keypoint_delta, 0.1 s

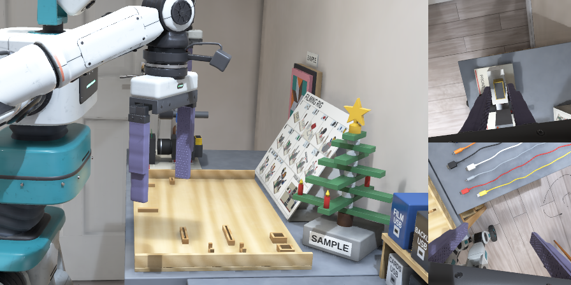R -66 282 893, 0 100 0, -41 0 -91, 128. L -97 277 2012, 0 100 0, 99 0 11, 34. Base. Camera 535, 1 24 97, 100 -5 0

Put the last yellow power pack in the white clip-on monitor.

R500500499 L506475484536500503465500495 B500500500
